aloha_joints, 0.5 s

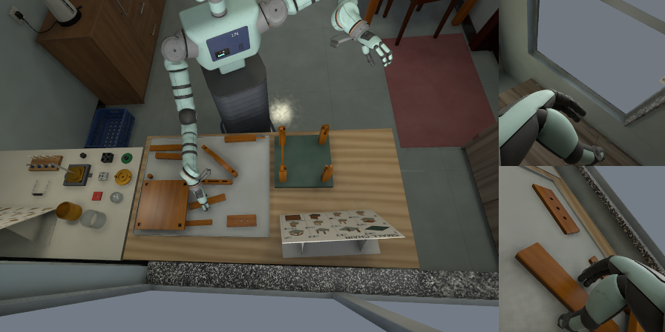R joints 38 14 19 58 28 -66 8, 614 -359 796, 1 0 -100, 100 -8 1, 54, tips 12 6 105, 17 72 106, 3 73 105. L joints 54 107 -35 119 56 -63 86, 521 437 1275, 61 28 -74, -74 -13 -66, 51, tips 12 -7 104, 18 -71 105, 3 -71 105. Torso joints 294. Base. Camera 1023 -120 2007, -39 2 -92, 32 94 -12
[0.951, 1.862, -0.609, 2.085, 0.973, -1.105, 1.506, 0.63, 0.012, -0.007, 0.104, 0.018, -0.071, 0.105, 0.003, -0.071, 0.105, 0.659, 0.249, 0.332, 1.006, 0.482, -1.144, 0.140, 0.67, 0.012, 0.006, 0.105, 0.017, 0.072, 0.106, 0.003, 0.073, 0.105, 0.294, 0.000, 0.000, 0.000]

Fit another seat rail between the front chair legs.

[0.952, 1.860, -0.609, 2.084, 0.974, -1.107, 1.504, 0.63, 0.012, -0.007, 0.104, 0.018, -0.071, 0.105, 0.003, -0.071, 0.105, 0.660, 0.249, 0.332, 1.000, 0.483, -1.143, 0.139, 0.48, 0.012, 0.013, 0.105, 0.017, 0.064, 0.106, 0.003, 0.064, 0.105, 0.294, 0.000, 0.000, 0.001]
